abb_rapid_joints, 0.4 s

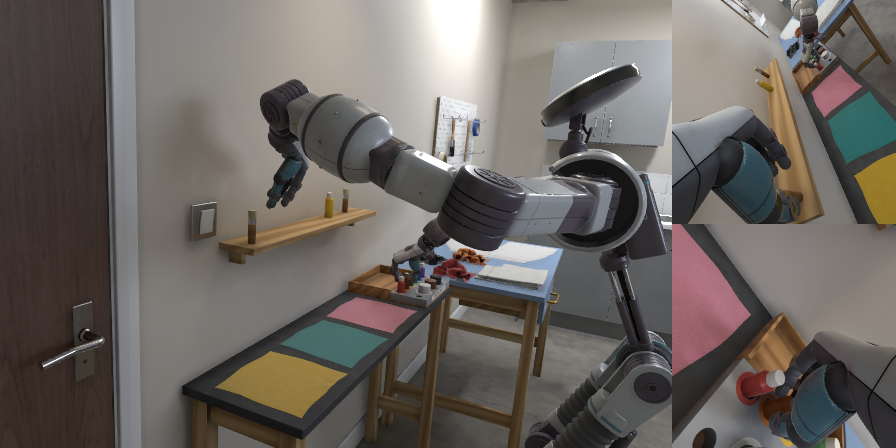R joints 96 59 -100 123 26 -79 67, 635 -281 870, 2 -37 -93, 100 5 0, 20, tips 23 38 153, 30 78 154, 6 78 155. L joints 117 75 -74 86 118 -79 -75, 706 518 1256, 36 6 -93, -17 99 0, 38, tips 21 -28 154, 30 -87 155, 6 -87 155. Torso joints 487. Base. Camera 51 1520 1437, 44 -88 -19, -89 -46 6
T_ROB_R: MoveAbsJ [96.2,58.8,-100.3,122.7,26.5,-79.4,67.5], vmax, fine, tool0;
T_ROB_R: g_MoveTo 19.9;
T_ROB_R: Set_thumb [22.5,37.8,153.0];
T_ROB_R: Set_index [30.5,78.1,154.0];
T_ROB_R: Set_middle [5.7,78.1,154.6];
T_ROB_L: MoveAbsJ [116.7,75.0,-74.1,85.7,117.8,-78.8,-74.5], vmax, fine, tool0;
T_ROB_L: g_MoveTo 38.4;
T_ROB_L: Set_thumb [21.0,-28.1,153.6];
T_ROB_L: Set_index [29.9,-86.7,155.0];
T_ROB_L: Set_middle [5.7,-87.1,154.6];
Set_torso [487.3];
Set_base [0.0,0.0,0.0];

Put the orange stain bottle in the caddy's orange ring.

T_ROB_R: g_MoveTo 23.6;
T_ROB_R: Set_thumb [22.5,35.7,153.4];
T_ROB_R: Set_index [30.5,80.4,154.1];
T_ROB_R: Set_middle [5.7,80.4,154.8];
T_ROB_L: g_MoveTo 38.3;
T_ROB_L: Set_thumb [21.1,-28.2,153.6];
T_ROB_L: Set_index [29.9,-86.9,155.0];
T_ROB_L: Set_middle [5.7,-87.0,154.6];
Set_base [-0.1,-0.2,0.0];
